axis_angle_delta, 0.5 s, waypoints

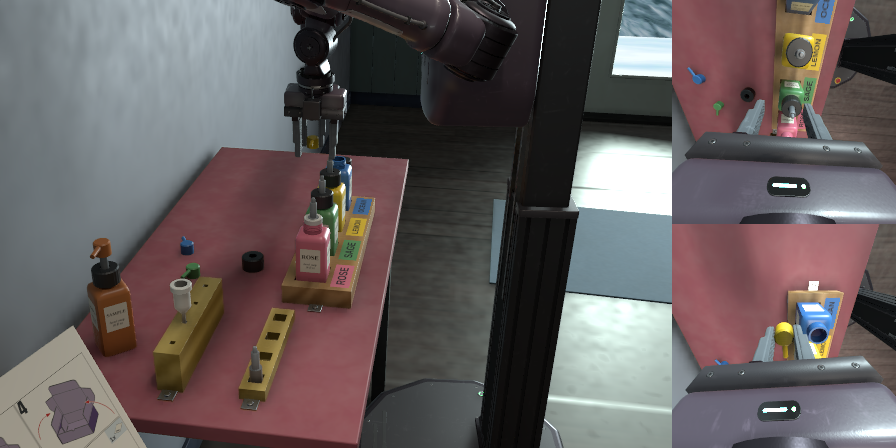R 360 -159 178, 0 0 -100, -100 1 0, 26. L 338 36 230, 0 -1 -100, -100 9 0, 55. Base. Camera 227 1405 762, 5 -89 -45, -100 -6 1

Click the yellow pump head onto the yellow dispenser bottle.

right position: -2.8 11.2 5.2; rotation: 0.01 0.00 -1.00 36.5; gripper: 1.4
left position: 4.5 12.7 0.1; rotation: 0.99 -0.09 0.05 0.2
base: 0.0 0.0 0.0
